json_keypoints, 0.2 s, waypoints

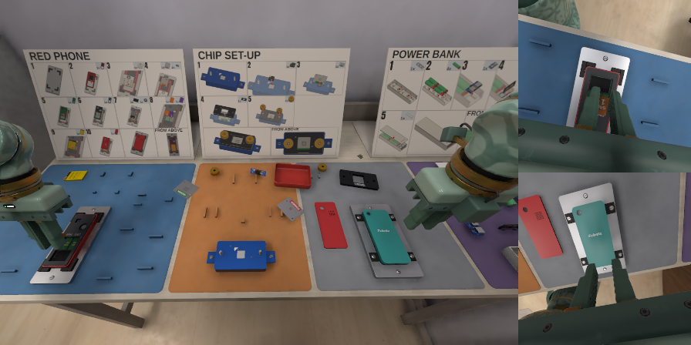R 360 -289 114, 1 0 -100, 2 -100 0, 21. L 351 416 49, -34 0 -94, -1 100 1, 15. Base. Head 0 48. Camera 174 0 450, 67 0 -74, 0 -100 0
{"right": {"points": [359.9, -289.6, 234.1, 360.1, -268.6, 114.2, 360.8, -309.5, 114.0]}, "left": {"points": [391.4, 415.2, 161.4, 350.5, 433.0, 48.7, 350.9, 398.4, 48.4]}, "base": [0.0, 0.0, 0.000], "head": [0.002, 0.832]}

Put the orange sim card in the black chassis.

{"right": {"points": [359.9, -289.6, 233.9, 360.1, -268.6, 114.0, 360.8, -309.5, 113.9]}, "left": {"points": [390.8, 417.4, 150.0, 349.9, 434.5, 37.2, 350.3, 401.0, 36.9]}, "base": [0.0, -0.1, 0.000]}
